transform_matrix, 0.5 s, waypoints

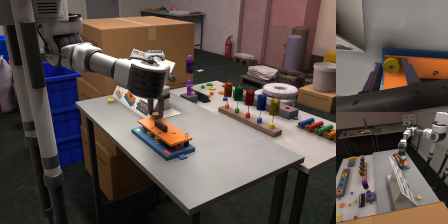R 563 -39 70, 0 0 -100, 29 -96 0, 42. Base. Camera -27 -1035 550, 50 78 -38, 84 -55 0
matrix: 0.957 0.289 0.004 0.563 0.289 -0.957 0.001 -0.039 0.004 0.000 -1.000 0.070; gripper: 0.042
base: 0.000 0.000 0.000

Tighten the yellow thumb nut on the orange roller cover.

matrix: 0.953 0.304 0.004 0.564 0.304 -0.953 0.002 -0.038 0.004 -0.001 -1.000 0.070; gripper: 0.000
